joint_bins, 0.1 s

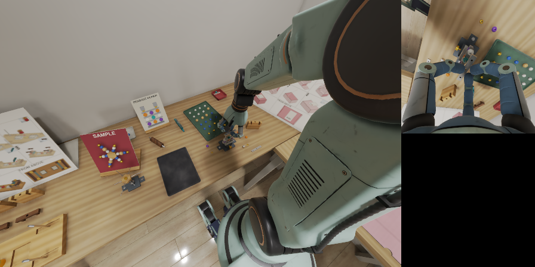R joints 23 -3 128 11 47 -31, 296 -108 109, 0 7 -100, 100 2 0, 10, tips 0 -15 133, 10 7 132, -9 7 132. Torso joints 166. Base. Head -28 55. Camera 44 176 605, 51 -27 -82, -47 -88 0

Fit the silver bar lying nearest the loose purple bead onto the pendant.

128 129 129 128 126 128 13 128 128 128 128 128 128 128 128 128 128 128 128 128 128 128
